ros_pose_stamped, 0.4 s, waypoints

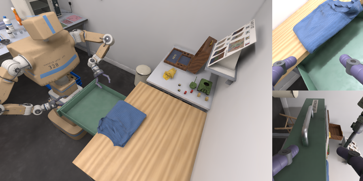R 217 -127 754, 42 91 -5, 4 4 100, 63, tips 0 -40 146, 0 39 147. L 469 103 907, 86 -33 -39, -49 -75 -45, 70, tips 0 44 146, 0 -43 147. Base. Camera 1040 -517 1795, -27 61 -75, 86 50 10
right_pose: {position: {x: 0.2167, y: -0.1275, z: 0.7542}, orientation: {x: 0.163, y: 0.706, z: 0.674, w: 0.141}}
right_gripper: {position: 0.0626}
right_thumb: {thumb_x: 0.0000, thumb_y: -0.0398, thumb_z: 0.1462}
right_index: {index_x: 0.0000, index_y: 0.0395, index_z: 0.1470}
left_pose: {position: {x: 0.4686, y: 0.1034, z: 0.9069}, orientation: {x: -0.756, y: 0.353, z: -0.549, w: 0.042}}
left_gripper: {position: 0.0703}
left_thumb: {thumb_x: 0.0000, thumb_y: 0.0442, thumb_z: 0.1456}
left_index: {index_x: 0.0000, index_y: -0.0427, index_z: 0.1467}
base: {forward: 0.0000, left: 0.0000, turn_left: 0.000}

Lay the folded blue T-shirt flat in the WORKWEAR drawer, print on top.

right_pose: {position: {x: 0.2361, y: -0.1521, z: 0.8414}, orientation: {x: 0.240, y: 0.704, z: 0.657, w: 0.126}}
right_gripper: {position: 0.0624}
right_thumb: {thumb_x: 0.0000, thumb_y: -0.0404, thumb_z: 0.1463}
right_index: {index_x: 0.0000, index_y: 0.0391, index_z: 0.1470}
left_pose: {position: {x: 0.4726, y: 0.1058, z: 0.8925}, orientation: {x: -0.688, y: 0.437, z: -0.577, w: 0.057}}
left_thumb: {thumb_x: 0.0000, thumb_y: 0.0441, thumb_z: 0.1456}
left_index: {index_x: 0.0000, index_y: -0.0429, index_z: 0.1468}
base: {forward: -0.0002, left: 0.0000, turn_left: 0.000}
